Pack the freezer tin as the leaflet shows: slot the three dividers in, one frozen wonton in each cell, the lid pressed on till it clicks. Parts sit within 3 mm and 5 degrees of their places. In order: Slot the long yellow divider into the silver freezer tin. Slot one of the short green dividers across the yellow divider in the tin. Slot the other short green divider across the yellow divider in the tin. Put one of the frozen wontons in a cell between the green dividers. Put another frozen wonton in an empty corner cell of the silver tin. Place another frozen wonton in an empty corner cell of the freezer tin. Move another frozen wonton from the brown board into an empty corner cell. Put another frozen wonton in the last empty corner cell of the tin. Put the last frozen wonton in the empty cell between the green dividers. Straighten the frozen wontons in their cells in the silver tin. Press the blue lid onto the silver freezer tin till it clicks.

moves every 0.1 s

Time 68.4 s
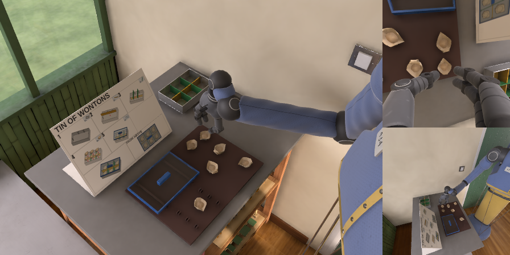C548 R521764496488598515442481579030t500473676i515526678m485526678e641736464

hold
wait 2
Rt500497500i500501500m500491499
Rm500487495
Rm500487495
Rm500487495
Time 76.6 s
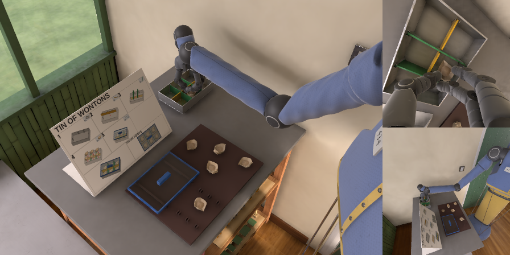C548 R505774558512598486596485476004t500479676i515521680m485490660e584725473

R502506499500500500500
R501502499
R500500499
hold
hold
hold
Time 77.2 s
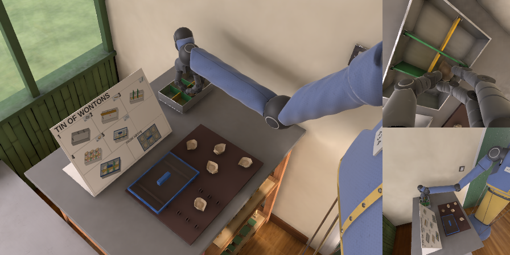C548 R505776558512598486596485476004t500479676i515521680m485490660e584725472

Rt500498500i500504498
Ri500507498
Rt500497501
Rt500498501i500502499
R501498499i500497500
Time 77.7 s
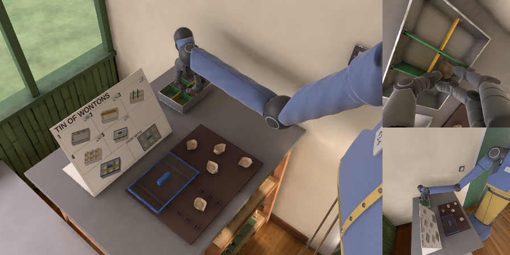C548 R506776558512598486596485476008t500477677i515526677m485490660e584725472

Rt500499501i500494501
Rt500501500i500496501
Rt500502500i500499501
Rt500503499
Rt500502499i500501500
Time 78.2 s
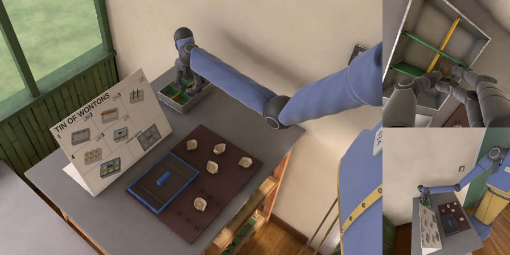C548 R506776558512598486596485476005t500478677i515522678m485490660e584725472

Rt500500499
Rt500499500
R501497499
R501491499
R502483498501499501500
R505470492505497505500
R510462483509492509500e525518483
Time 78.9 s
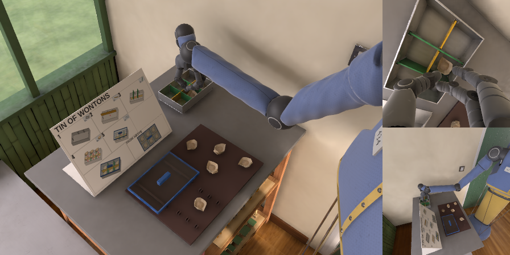C548 R506769557509599490597489478006t500478677i515523678m485490660e588727472

R520468466509482510500e535528467
R528481450508472508500e541533453
R532491444507468506500
R532495443506467504500
R532498442508467503500
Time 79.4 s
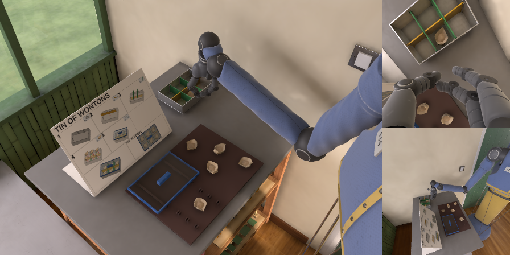C548 R520759532494600506596504526006t500478677i515523678m485490660e611743447

R533499442509467503500
R534500442509467501500
R533501442509467499500
R532503442508468498500
R532504443506468496500
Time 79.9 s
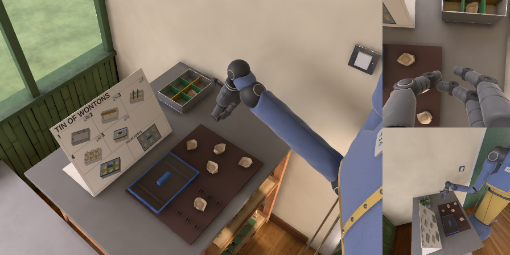C548 R537759501485597518563495577006t500478677i515523678m485490660e637750414

R531504445505468494500
R530505446504469493500e542494462
R529506447502470493500e544492473
R528506451501472493500e542490479
R524505458500476493500e535489484
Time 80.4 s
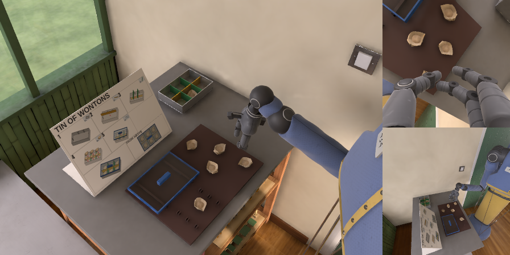C548 R553762473487598517510484598006t500478677i515523678m485490660e664746396

R518504466499481494500e527490490
R512503476499487496500e516494491
R507502485499492498500e507498490
R503500492499496499500e501500492
Re497501495
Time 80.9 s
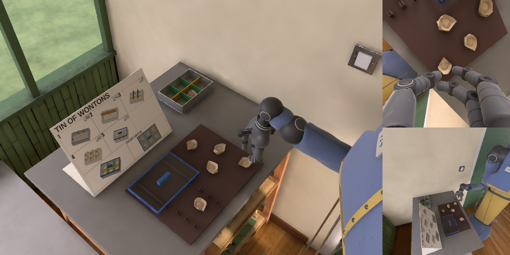C548 R559764461490598514486484598006t500478677i515523678m485490660e674742393

R500499499500500500500
hold
hold
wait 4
R499500499
hold
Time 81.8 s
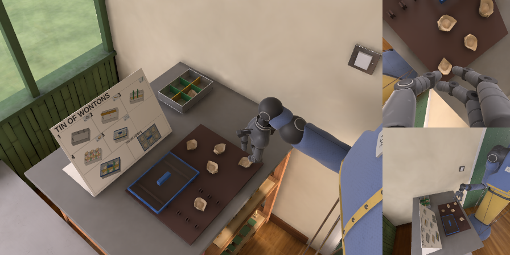C548 R559764461490598514486485598006t500478677i515523678m485490660e674742393

hold
hold
Rt500492500i500504500
hold
Rt500494500
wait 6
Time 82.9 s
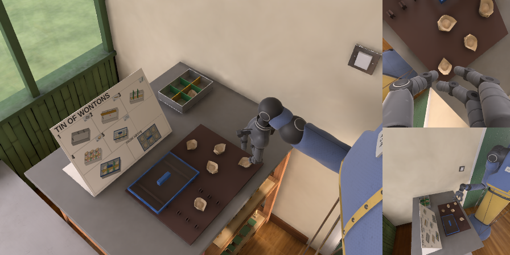C548 R559764461490598514486485598016t500470677i515527678m485490660e674742393

R498503500499500497500
R497509501497500493500
R495516503496500490500
R495520503496500489500
R497519502497500492500
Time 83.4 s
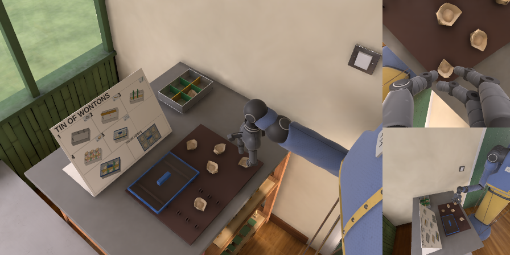C548 R557771462503600509485491598016t500470677i515527678m485490660e668745403

R500516501
R501510499
R501505498
R501502499
hold
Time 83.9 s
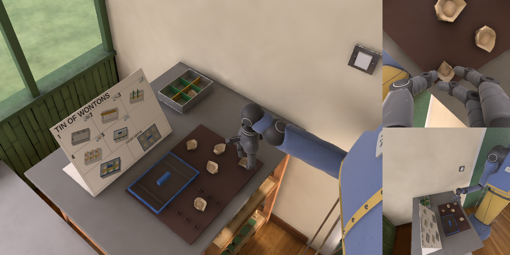C548 R557777463506600508484493599016t500470677i515527678m485490660e667745403

hold
hold
hold
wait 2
Rt500510500i500494500
hold
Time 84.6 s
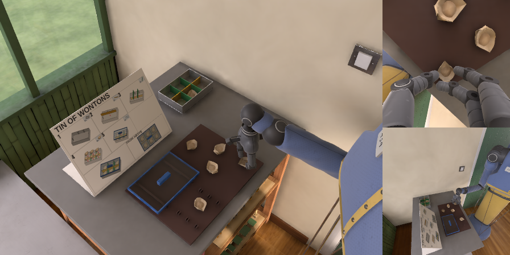C548 R557777463506600508484493599010t500475677i515524678m485490660e667745403

hold
Rt500507499i500494499
Rt500508499i500493498
Rt500508498i500491497
Rt500508498i500490497
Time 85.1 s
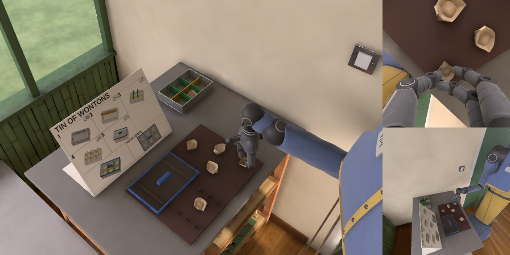C548 R557777463506600508484493599004t500480677i515522679m485490661e667745403

Rt500508497i500488496
Rt500508496i500487495
hold
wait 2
R500492499
R500483499
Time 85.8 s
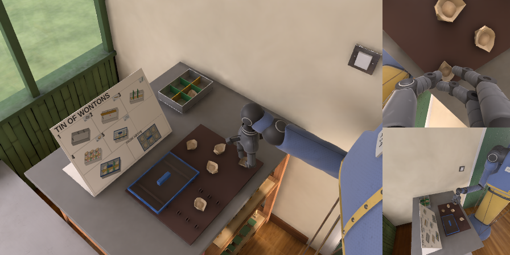C548 R557776463505600508484493599004t500479677i515522678m485490660e667745403

R500470499502501503500
R498460503503503506500
R487462517504512508500
R474472533503522509500
R466484544502528509500
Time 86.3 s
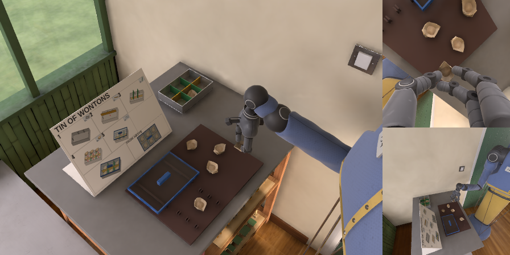C548 R551759471496599513504487599004t500479677i515522678m485490660e660747409

R462493548501531510500
R461496549500532511500
R462496548500532511500
R463497548498532509500
R462499548496532508500
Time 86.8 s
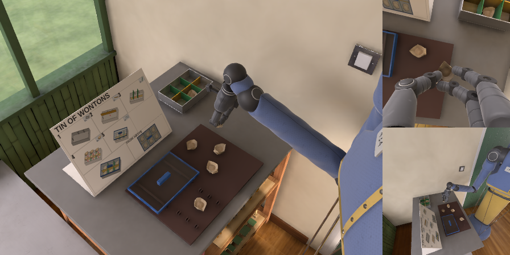C548 R530757499487598516561495579004t500479677i515522678m485490660e636749424

R461500549494532505500
R461501550493532502500
R461502550491532498500
R462503549490532495500
R463503547491531494500
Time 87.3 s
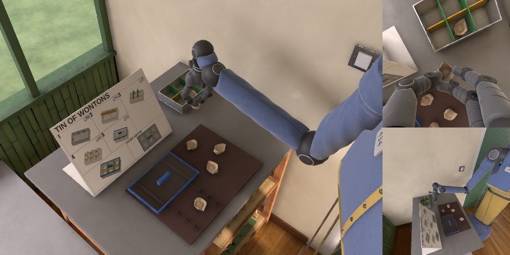C548 R508759527494600506596504528004t500479677i515522678m485490660e607741450

R466503543492528494500e442475533
R473503535494524495500e447478520
R479504525496518495500e460480516
R488506515498510496500
R495507506499504498500
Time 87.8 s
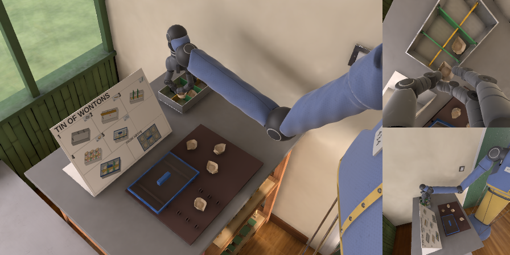C548 R495761544505600494599494490004t500479677i515522678m485490660e584730464

R500505500500501500500
hold
hold
hold
hold
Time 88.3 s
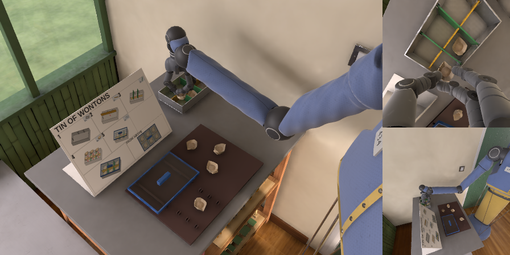C548 R494764545506600493599493488004t500479677i515522678m485490660e583730464

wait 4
R501497499
hold
hold
hold
R500501498501504499500
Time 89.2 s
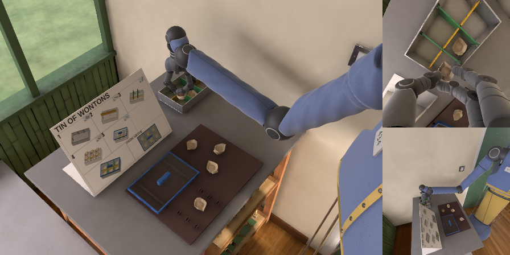C548 R494764545506600493599493487004t500479677i515522678m485490660e583730464

R500506498501507498500
R499512499500507496500
R499517499498506494500
R499518499498503496500
R500515499499501498500
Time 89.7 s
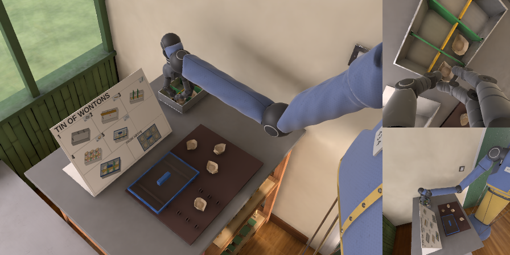C548 R494773545513599491596486478004t500479677i515522678m485490660e581728466

R502510498
R502505499
hold
hold
hold
Rt500496500i500504500
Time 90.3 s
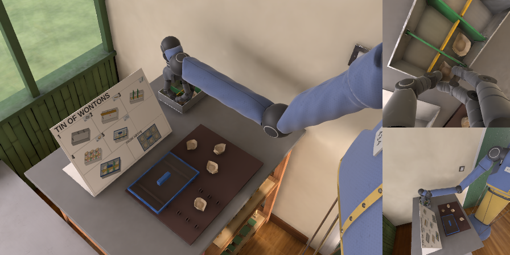C548 R494775545513599491596485478004t500479677i515522678m485490660e581728465

Rt500494500i500505500
Rt500494499i500507500
Rt500499500i500503500
Rt500502500i500499500
Rt500506501i500497500
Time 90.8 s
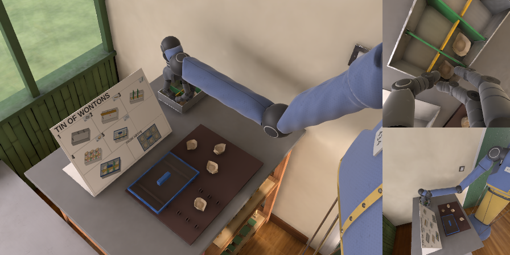C548 R494775545513599491596485478010t500475676i515527678m485490660e581728465

Rt500503500
Rt500501500i500499500
hold
hold
R501492499
R501484498501499501500
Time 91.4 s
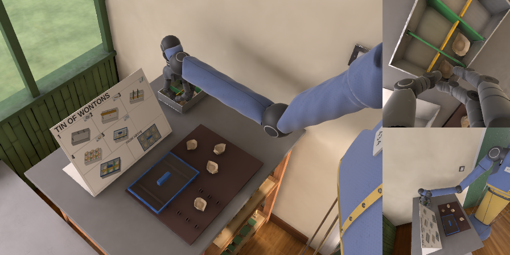C548 R494773545513599491596485478007t500478677i515524678m485490660e581728466

R503473493503494505500
R505466487505487508500
R507470477505475509500
R508480469504464508500
R509490464506458507500
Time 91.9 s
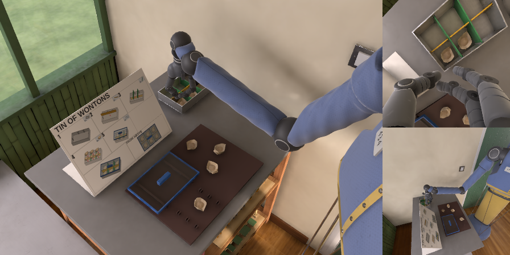C548 R496760534499600502598500521007t500478677i515524678m485490660e590736456

R509496464509457507500e518524448
R510499464511457506500
R510499463511457505500
R510500463511457502500
R509501463511457499500
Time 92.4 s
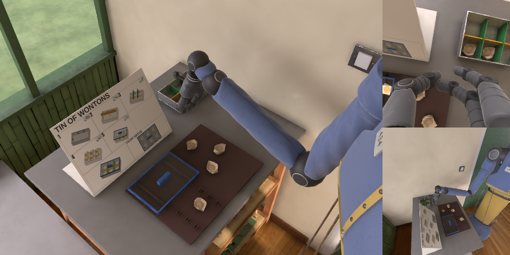C548 R500760517484598515557497582007t500478677i515524678m485490660e602747428

R509502464511457497500
R509503464510457495500
R509503464508457492500
R509504464507457491500e500503468
R508504466505460491500e496501468
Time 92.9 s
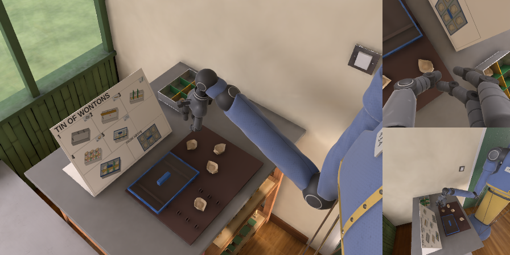C548 R505762497481597518477478595007t500478677i515524678m485490660e609750409

R507504469504464491500e494500473
R506502475503470492500e494499480
R505502481502476494500e494500484
R503501487501484496500e494499489
R502500492500491498500e495499493
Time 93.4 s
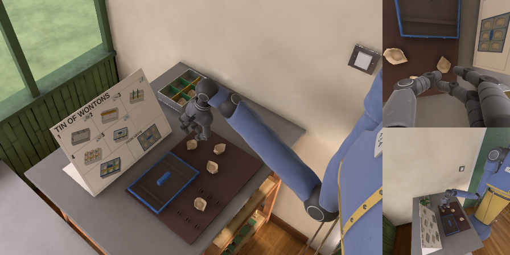C548 R507764485485598514429479567007t500478677i515524678m485490660e608750398

R501499496500496499500
hold
hold
R501498499
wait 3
Rt500492500i500502500
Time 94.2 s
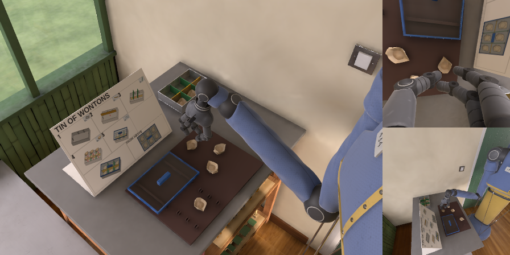C548 R508764484486598514428480566007t500478677i515524678m485490660e608750397

hold
hold
hold
hold
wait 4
R499503499499500497500
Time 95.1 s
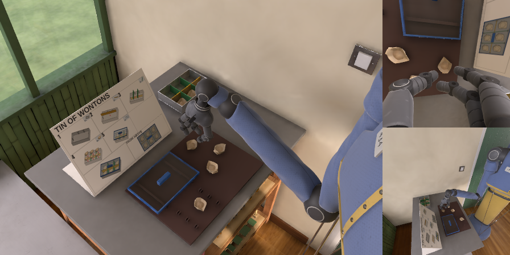C548 R508765484486598514427481566016t500470677i515526678m485490660e608750397

R497509500498501494500
R496515502497501492500
R496520502497501491500
R497519501498501494500
R499514501
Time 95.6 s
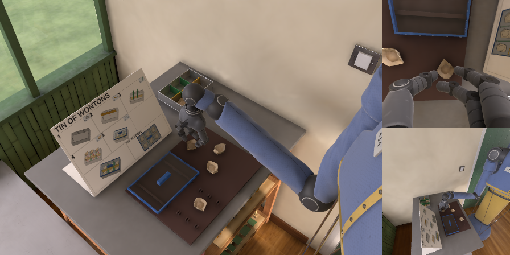C548 R506775486499600509427493568016t500470677i515526678m485490660e605750406

R501509499500500500500
R501505499
hold
hold
hold
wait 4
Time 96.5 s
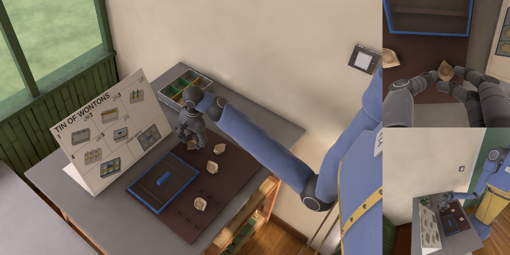C548 R506777486499600509427493568016t500470677i515526678m485490660e607750407

Rt500510500i500494500
hold
hold
Rt500507499i500495499
Rt500508499i500494499
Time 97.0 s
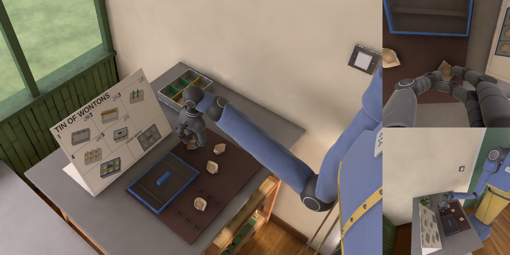C548 R506777486499600509427493568005t500479677i515522679m485490660e606750407

Rt500508498i500492498
Rt500508498i500491497
Rt500508497i500489496
Ri500487495
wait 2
R501493498
R501485499
R500472500501500501500
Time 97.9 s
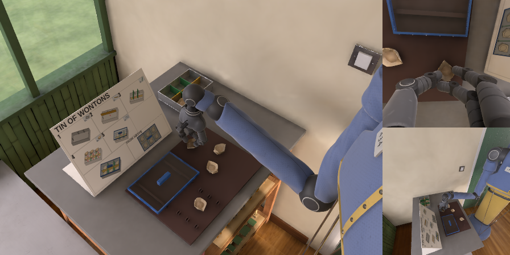C548 R506775486499600509427493568004t500479677i515522679m485490661e605750406

R501462503501503502500
R504462518502516505500e487498509
R506470534502530508500
R508481546502539512500
R509491551502543514500
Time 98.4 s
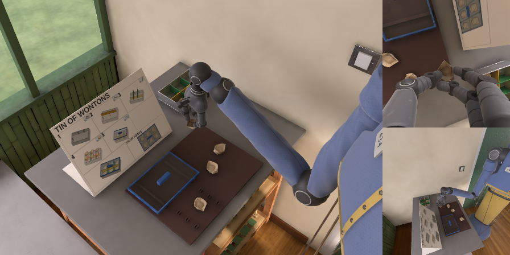C548 R508758500491599514461483590004t500479677i515522679m485490661e602749413

R509496552500544514500
R508497551498544514500
R508498553496545512500
R508499553493545509500
R508500554491545506500
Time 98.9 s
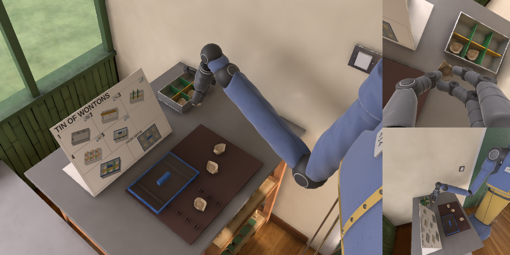C548 R512757529484597518546491588004t500479677i515522679m485490661e603747428

R507502553489544503500
R507502553488544499500
R506502552487543496500e481475560
R506502548488540494500
R506502543490537492500
